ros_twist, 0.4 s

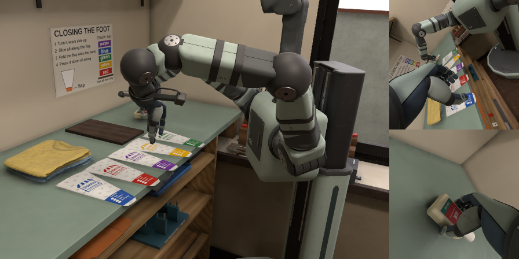R 472 -515 823, -4 -9 -100, -25 -96 9, 53, tips 12 5 105, 18 71 106, 3 72 105, -10 72 102. L 443 237 1024, 3 -3 -100, 28 96 -2, 39, tips 13 -14 105, 18 -65 106, 3 -65 106, -11 -66 102. Base. Camera 462 1020 1331, -13 -93 -35, -99 12 4

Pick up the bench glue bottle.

right_twist: {linear: {x: -0.003, y: 0.003, z: -0.022}, angular: {x: 0.00, y: 0.00, z: -0.02}}
right_gripper: {position: 0.039}
right_thumb: {thumb_x: 0.002, thumb_y: -0.017, thumb_z: 0.002}
right_index: {index_x: 0.000, index_y: 0.009, index_z: 0.001}
right_middle: {middle_x: 0.000, middle_y: 0.004, middle_z: 0.000}
right_ring: {ring_x: 0.000, ring_y: 0.000, ring_z: 0.000}
left_twist: {linear: {x: 0.000, y: -0.001, z: 0.000}, angular: {x: 0.00, y: 0.00, z: 0.00}}
left_gripper: {position: 0.040}
left_thumb: {thumb_x: 0.000, thumb_y: 0.000, thumb_z: 0.000}
left_index: {index_x: 0.000, index_y: 0.000, index_z: 0.000}
left_middle: {middle_x: 0.000, middle_y: 0.000, middle_z: 0.000}
left_ring: {ring_x: 0.000, ring_y: 0.000, ring_z: 0.000}
cmd_vel: {linear: {x: 0.000, y: 0.000}, angular: {z: 0.000}}
